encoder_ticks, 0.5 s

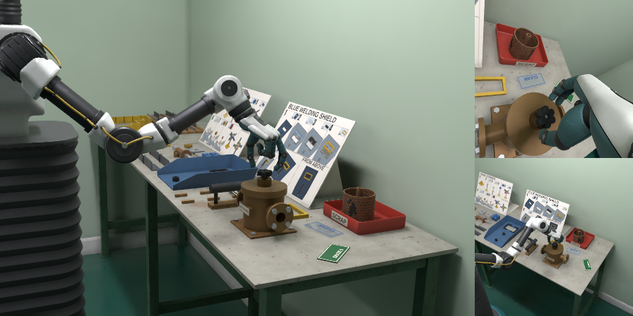R joints 43 14 78 -9 -89 31, 607 -395 183, 0 0 -100, 77 -64 0, 52, tips 15 13 124, 23 80 126, 7 80 125, -10 40 66, -21 39 59. Torso joints 365. Base. Camera -55 -1767 577, 38 89 -24, 92 -39 2
2537,2203,2940,1944,1038,2400,52,15,13,124,23,80,126,7,80,125,-10,40,66,-21,39,59,365,0,0,2048

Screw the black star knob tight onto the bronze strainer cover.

2517,2200,2923,1937,1071,2408,52,15,13,124,23,81,126,7,80,125,-10,40,66,-21,39,60,365,0,0,2048
